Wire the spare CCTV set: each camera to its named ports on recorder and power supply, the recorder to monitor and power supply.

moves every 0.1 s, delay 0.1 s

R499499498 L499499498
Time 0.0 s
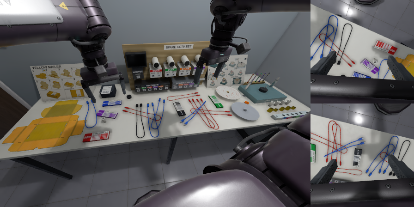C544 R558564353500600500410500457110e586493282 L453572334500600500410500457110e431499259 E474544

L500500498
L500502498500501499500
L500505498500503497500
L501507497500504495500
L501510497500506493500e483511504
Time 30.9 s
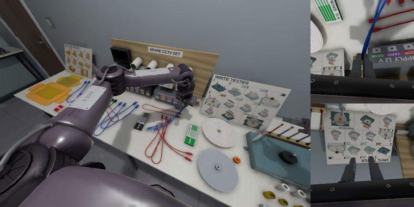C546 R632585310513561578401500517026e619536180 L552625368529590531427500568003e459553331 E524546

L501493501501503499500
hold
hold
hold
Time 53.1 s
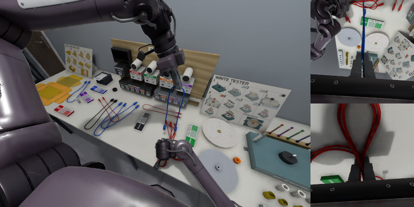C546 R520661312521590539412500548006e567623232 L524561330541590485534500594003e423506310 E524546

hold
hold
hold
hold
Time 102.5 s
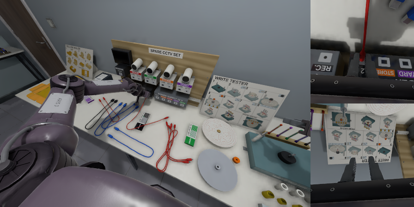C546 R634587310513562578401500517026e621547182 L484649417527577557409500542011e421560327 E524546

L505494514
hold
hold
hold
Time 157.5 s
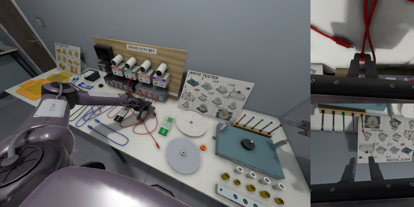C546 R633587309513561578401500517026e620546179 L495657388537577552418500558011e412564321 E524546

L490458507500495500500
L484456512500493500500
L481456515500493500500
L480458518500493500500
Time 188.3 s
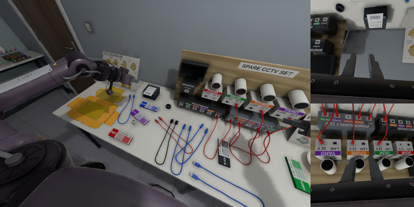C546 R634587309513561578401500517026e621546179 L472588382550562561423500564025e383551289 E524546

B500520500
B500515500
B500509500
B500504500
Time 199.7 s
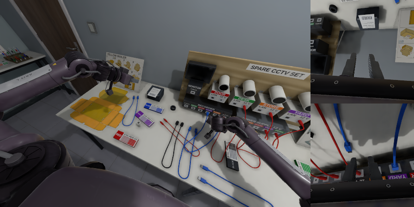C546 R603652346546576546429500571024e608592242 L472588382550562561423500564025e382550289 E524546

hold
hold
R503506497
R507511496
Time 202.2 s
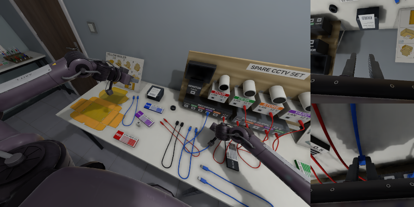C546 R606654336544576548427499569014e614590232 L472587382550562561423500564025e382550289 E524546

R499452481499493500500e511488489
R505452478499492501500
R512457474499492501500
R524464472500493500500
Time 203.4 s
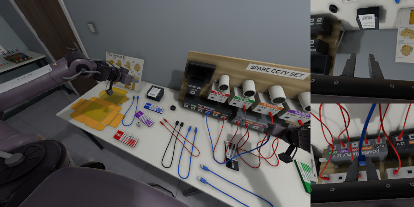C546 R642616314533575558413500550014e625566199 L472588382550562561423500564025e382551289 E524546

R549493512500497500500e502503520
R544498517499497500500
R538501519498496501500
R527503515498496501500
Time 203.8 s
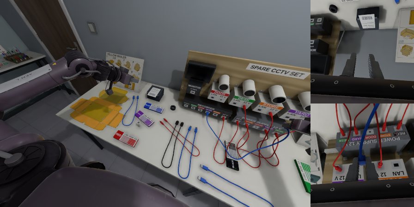C546 R664612319530575559411500545014e626567206 L472587382550562561423500564025e382551289 E524546

R516502510
R507500503
R501499499
hold
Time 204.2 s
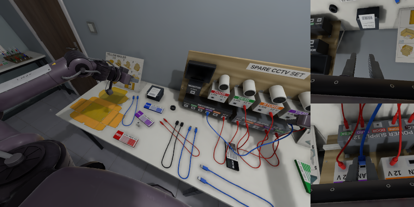C546 R673614324527577558409500542014e625568215 L472587382550562561423500564025e382550289 E524546

hold
hold
hold
R499499500
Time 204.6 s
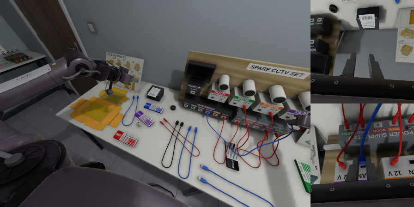C546 R673614324527577558409500542014e626568215 L472587382550562561423500564025e382550289 E524546

hold
hold
hold
R500499500
R501499501501499499500
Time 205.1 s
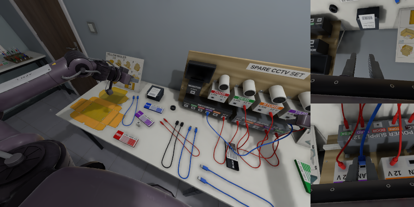C546 R673614325527577558409500542014e625568216 L472587382550562561423500564025e382550289 E524546

R502499503
R502499504
R502499506
R503499508
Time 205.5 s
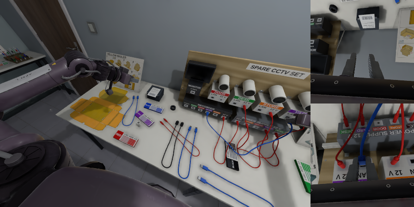C546 R674614327527576559409500541014e625569218 L472587382550562561423500564025e382550289 E524546

R504498508
R504498510502501499500
R505498511503501499500
R505497511
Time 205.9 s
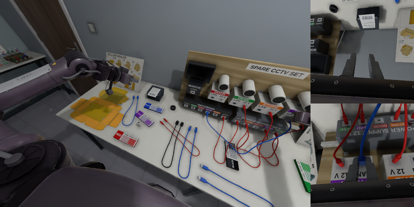C546 R675614330527576559409500542014e625569222 L472587382550562561423500564025e383551290 E524546

R506497512504500498500
R506496512
hold
hold
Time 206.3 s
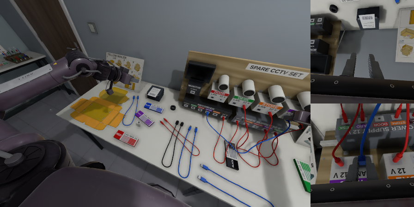C546 R676614331527576559409500541014e625569224 L473587383550562561423500564025e383551291 E524546

hold
R502498504502500499500
R500499500501500500514
R499499499
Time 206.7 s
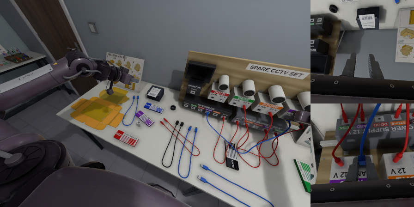C546 R676614330527576559409500542014e625569223 L473587383550562561423500564025e382551290 E524546

R499499500501500499500
hold
hold
hold
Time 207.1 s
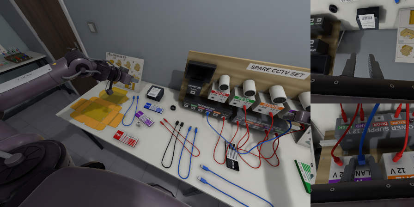C546 R675614330527576559409501542028e625569221 L472587382550562561423500564025e382550289 E524546

R499498497
R496492495500499500500
R492487491500497500500
R486487487500494500500
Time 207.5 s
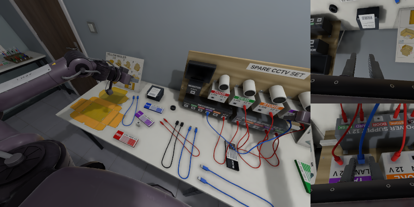C546 R674611328526576560408501540028e625568219 L472587382550562561423500564025e382550289 E524546

R478491483500491500500
R470496479500488500500
R463502476500484501496
R459506476500482501500
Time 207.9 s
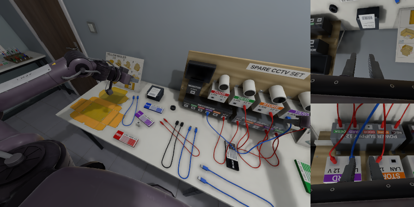C546 R661609320515576563403501522028e626566206 L472587382550562561423500564025e382550289 E524546

R457509477500482500500
R455511479500482500500
R453513480500482501500
R452515481500482501500
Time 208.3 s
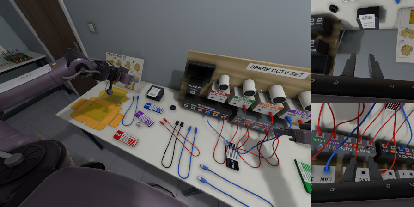C546 R644613312499576565400501498024e625563196 L472587382550562561423500564025e382550289 E524546

R453516481500482500500
R453517480500482500500
R453517480500482500500
R453518481500482501500
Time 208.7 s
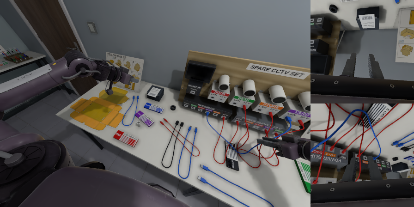C546 R620622303480576561405501468024e623556186 L472587382550562561423500564025e382551289 E524546

R453519482500483501500
R454519482501483500500
R455520482501482500500
R457522483500482501500
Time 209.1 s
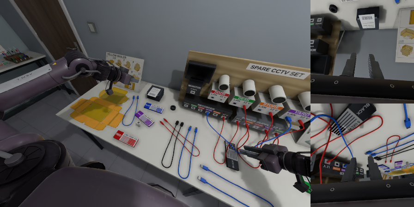C546 R600631295463576554418501443024e623555185 L472587382550562561423500564025e382551290 E524546

R458525483500482501500
R458527484500482500500
R460529484500483499500
R464527486500484499500e501519514
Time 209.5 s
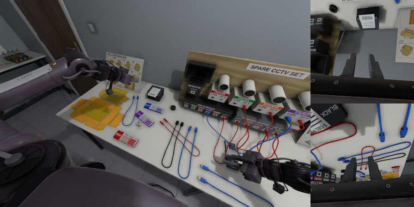C546 R581643288450576542436501423024e624563189 L472587382550562561423500564025e382551289 E524546

R468525487499486500500e500520515
R477518491500489500500
R485512492500493500500
R493506496500497500500
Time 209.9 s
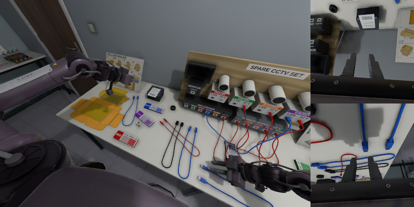C546 R571652285444576533450500414024e624569193 L472588382550562561423500564025e382551289 E524546

R498502498
hold
R500499499
R500500499
R497506500
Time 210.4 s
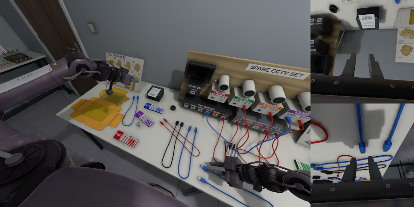C546 R570653284443576532451500413024e623571194 L472588382550562561423500564025e382551289 E524546

R494512501
R494514501
R495514501
R497513501
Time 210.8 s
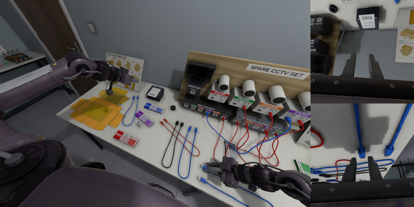C546 R567659285443576532451500413024e623575196 L472588382550562561423500564025e382551289 E524546

R498511499
R499506499
R500502499
hold
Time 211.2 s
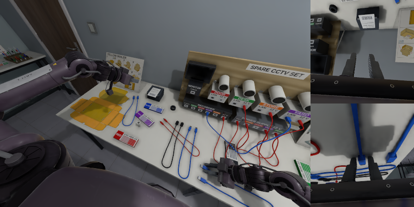C546 R567662285443576532451500413024e622577197 L472587382550562561423500564025e382551289 E524546

R500499499500500500476
hold
hold
hold
hold
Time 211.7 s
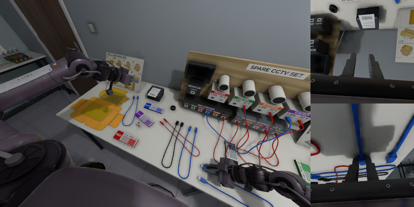C546 R567662285443576532451500413014e622577197 L472588382550562561423500564025e382551289 E524546

hold
R500498499
R501490499
R503481498500502500500
R510470495500507500500
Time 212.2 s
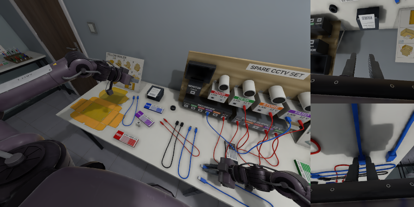C546 R567660285443576532451500413014e622576196 L472588382550562561423500564025e382551289 E524546

R517460492500511500500
R524457490500514500500
R529458491500517500500
R531462497500518500500
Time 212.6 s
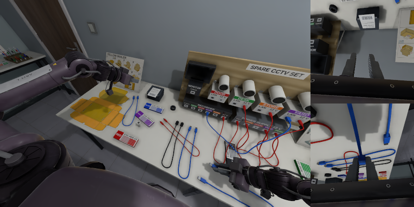C546 R576642282451576542435500424014e623554184 L472587382550562561423500564025e382551289 E524546

R532467505500519500500
R532471514500519500500
R532475521500518500500
R531480528500518500500
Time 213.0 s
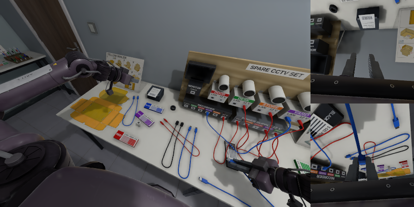C546 R590628286465577554416500446014e620544179 L472588382550562561423500564025e382551290 E524546

R528485533500519500500
R522489537500519500500
R518492539500519500500
R513497542501519499500
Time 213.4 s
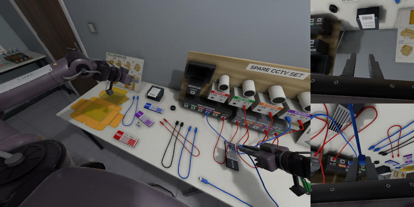C546 R602622301482577561404499472014e624557187 L472587382550562561423500564025e382551290 E524546

R509502544501519499500e505541542
R503509546500519500500
R498516547500519500500
R494523545500518499500
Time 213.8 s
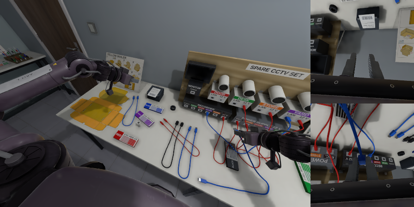C546 R605624322500577564400499501014e624575207 L472588382550562561423500564025e382551289 E524546

R491527543500516499500
R491530542500515499500
R494531541500515500500
R498530538500514500500
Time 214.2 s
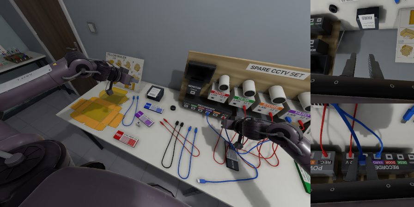C546 R602637341516577562403500526014e616588228 L472588382550562561423500563025e382550289 E524546

R501528534500511499500e480511536
R503522525501508499500
R504514515501505500500
R503507505
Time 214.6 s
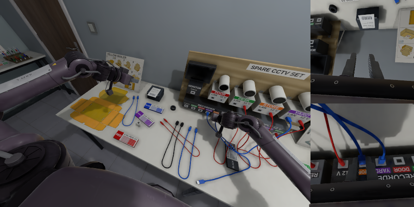C546 R603648355526577558409500541014e609592239 L472588382550562561423500563025e382550288 E524546

R502501500
hold
hold
hold
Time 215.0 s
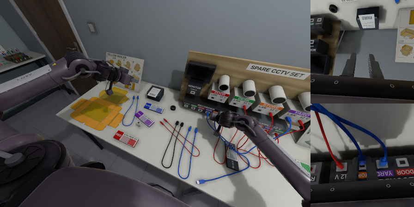C546 R603649356527577559409500541014e609592240 L472587382550562561423500564025e382550289 E524546

hold
R502500500500501500500
R503500502
R503499504
R503499505
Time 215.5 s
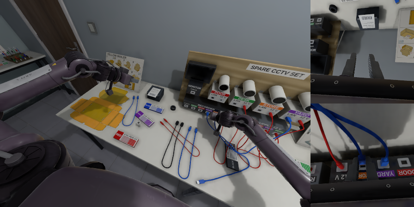C546 R604649358527577558409500542014e608592241 L472588382550562561423500564025e382550289 E524546

R504499506
R504499506
R505498508501500500500
R507498512503501499500
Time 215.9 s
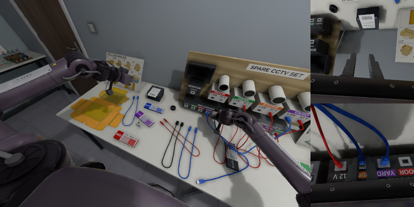C546 R605649360526577557409500541014e608592245 L472587382550561561423500564025e383551290 E524546

R509497515
R510496517504501499500
R511496518505501499500
R511496519506502499500
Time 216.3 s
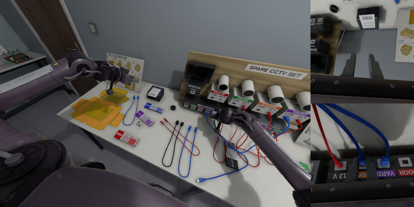C546 R606649362526577557408501540014e608592247 L473587383550561561423500564025e384551292 E524546

R511496519
hold
R510496518
hold
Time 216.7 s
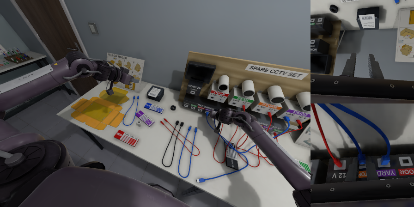C546 R606649362527577558409501540014e608591247 L473587383550561561423500564025e384551292 E524546

R509496516
R507497512
R505497507504502500500
R502498501
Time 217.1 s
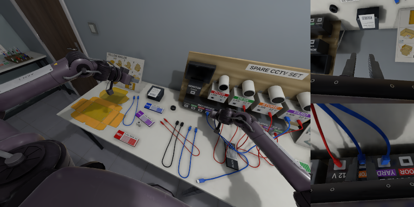C546 R606649361527577558409501541014e608592245 L473587383550562561423500564025e383551291 E524546

R499498495502501500500
R496499490
R495500486499500501500e504499495
R497498490
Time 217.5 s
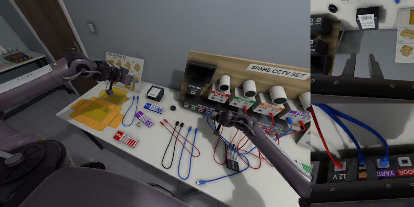C546 R604649357527576559409500542014e608592241 L472588382550562561423500564025e382550288 E524546

R499498496500500500500
hold
hold
hold
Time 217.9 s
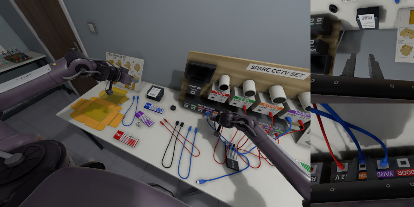C546 R604649356527577558409500542014e609592240 L472587382550562561423500564025e382550289 E524546

hold
hold
R501499498
R501499498
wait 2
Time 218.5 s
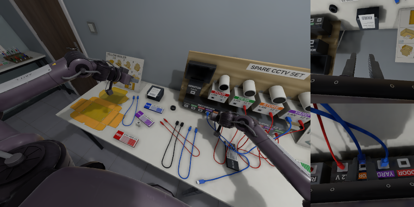C546 R604649356527577558409500542014e609592240 L472587382550562561423500564025e382550289 E524546

R502499501501500500500
R503498504
R504498506501500500500
R503499506
R503500506
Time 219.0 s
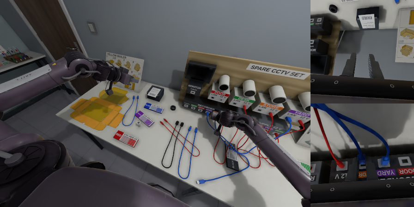C546 R605648359527576559409500542014e609591242 L472587382550562561423500564025e382550289 E524546

R503499507
R505498508501500499500
R505498509
R506497509502500499500
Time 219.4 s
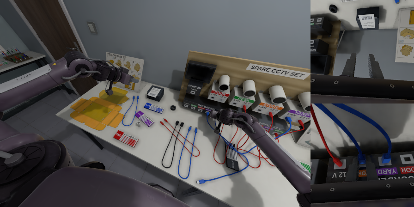C546 R607649362528576559409501542014e607591245 L472587382550562561423500564025e382550289 E524546

R506497509
R506496510504501500500
R506496510504501499500
hold
